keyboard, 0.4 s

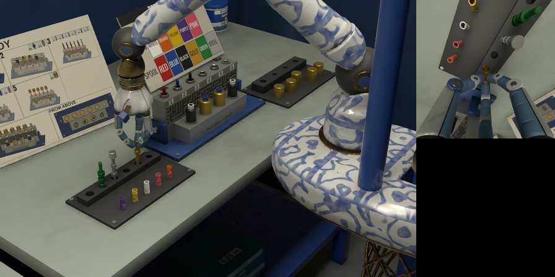R -177 850 1397, 1 100 -1, -79 1 62, 5, tips 0 -11 147, 9 5 147, -9 5 147. Base. Camera 938, 0 52 86, 100 1 0

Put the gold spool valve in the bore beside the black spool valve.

> d1 r25 x5 thumb 0 2 -2 index -4 -2 -1 middle 3 -2 -2
